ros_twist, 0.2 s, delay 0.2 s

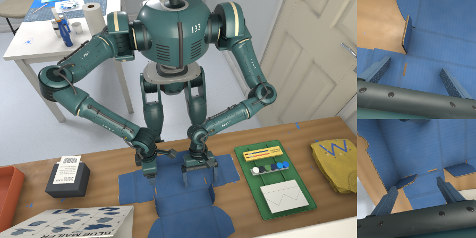R 469 -172 820, 3 1 -100, 100 -1 3, 85. L 521 11 758, 51 0 -86, 0 -100 0, 109. Base. Camera 824 -136 1576, -61 11 -79, 19 98 0

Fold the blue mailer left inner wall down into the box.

right_twist: {linear: {x: 0.011, y: 0.001, z: -0.001}, angular: {x: 0.00, y: 0.02, z: 0.00}}
right_gripper: {position: 0.085}
left_twist: {linear: {x: -0.007, y: -0.002, z: 0.003}, angular: {x: 0.01, y: -0.32, z: -0.01}}
left_gripper: {position: 0.110}
cmd_vel: {linear: {x: 0.000, y: 0.000}, angular: {z: 0.00}}
